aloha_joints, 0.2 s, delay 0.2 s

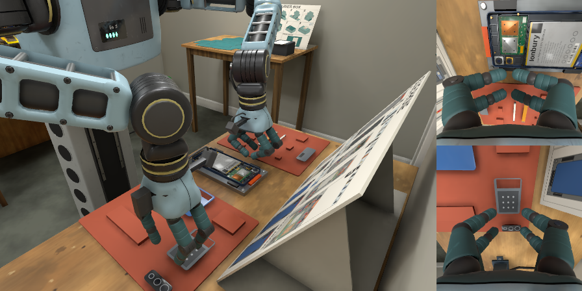R joints 97 63 -116 112 -95 70 -118, 427 -275 63, 0 0 -100, 97 -23 0, 39, tips 19 -28 131, 19 27 131, -19 27 131, -19 -28 131. L joints 89 20 -112 99 -99 68 -111, 437 37 36, 8 1 -100, -97 21 -8, 6, tips 19 11 109, 19 -11 109, -19 -11 109, -19 11 109. Torso joints 678. Base. Camera 625 -497 405, -41 76 -51, 88 47 -2
[1.559, 0.353, -1.954, 1.720, -1.734, 1.189, -1.939, 0.06, 0.019, 0.011, 0.109, 0.019, -0.011, 0.109, -0.019, -0.011, 0.109, -0.019, 0.011, 0.109, 1.692, 1.106, -2.032, 1.957, -1.657, 1.224, -2.057, 0.35, 0.019, -0.028, 0.131, 0.019, 0.027, 0.131, -0.019, 0.027, 0.131, -0.019, -0.028, 0.131, 0.678, 0.000, 0.000, 0.000]

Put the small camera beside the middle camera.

[1.630, 0.671, -1.998, 1.931, -1.730, 1.202, -2.058, 0.06, 0.019, 0.011, 0.109, 0.019, -0.012, 0.109, -0.019, -0.012, 0.110, -0.019, 0.010, 0.108, 1.692, 1.106, -2.032, 1.958, -1.658, 1.225, -2.056, 0.34, 0.019, -0.028, 0.131, 0.019, 0.028, 0.131, -0.019, 0.028, 0.131, -0.019, -0.028, 0.131, 0.678, 0.000, 0.000, 0.000]
